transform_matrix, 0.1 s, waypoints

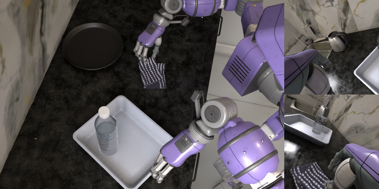R 274 -514 79, 12 16 -98, 98 13 14, 28, tips 15 25 124, 21 68 125, 4 68 125, -12 69 122. L 495 -59 273, 0 0 -100, -100 0 0, 96, tips 15 12 123, 21 -106 124, 4 -106 125, -13 -107 122. Camera 793 238 1259, -29 -45 -85, -85 52 2
right matrix: -0.149 0.981 0.121 0.274 0.979 0.128 0.160 -0.514 0.141 0.142 -0.980 0.079; gripper: 0.028; thumb: 0.015 0.025 0.124; index: 0.021 0.068 0.125; middle: 0.004 0.068 0.125; ring: -0.012 0.069 0.122
left matrix: 0.002 -1.000 -0.001 0.495 -1.000 -0.002 -0.001 -0.059 0.001 0.001 -1.000 0.273; gripper: 0.096; thumb: 0.015 0.012 0.123; index: 0.021 -0.106 0.124; middle: 0.004 -0.106 0.125; ring: -0.013 -0.107 0.122

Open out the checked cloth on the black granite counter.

right matrix: -0.309 0.950 0.038 0.243 0.951 0.309 0.018 -0.543 0.005 0.042 -0.999 0.061; gripper: 0.027; thumb: 0.015 0.026 0.124; index: 0.021 0.067 0.125; middle: 0.004 0.069 0.125
left matrix: 0.002 -1.000 -0.001 0.495 -1.000 -0.002 -0.001 -0.059 0.001 0.001 -1.000 0.274
